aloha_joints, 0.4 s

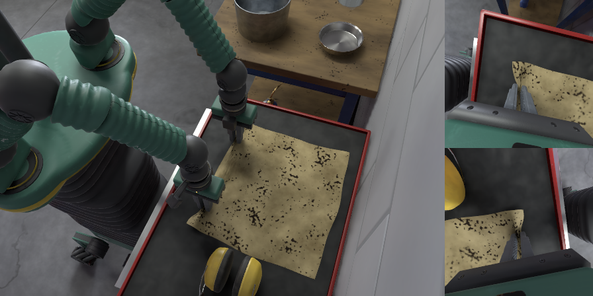R joints -7 39 13 105 -13 38 -62, 475 -69 974, 0 0 -100, -100 2 0, 11. L joints 2 37 10 108 -11 36 -76, 478 153 973, 0 0 -100, 100 -1 0, 10. Torso joints 740. Base. Camera 722 -391 1884, -25 46 -85, 93 37 -7
[0.035, 0.646, 0.178, 1.889, -0.192, 0.624, -1.318, 0.09, -0.124, 0.681, 0.222, 1.829, -0.228, 0.657, -1.075, 0.10, 0.740, 0.000, 0.000, 0.000]

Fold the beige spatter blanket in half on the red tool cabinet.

[0.037, 0.669, 0.178, 1.863, -0.196, 0.630, -1.328, 0.03, -0.123, 0.703, 0.220, 1.802, -0.230, 0.664, -1.080, 0.05, 0.739, 0.000, 0.000, 0.000]
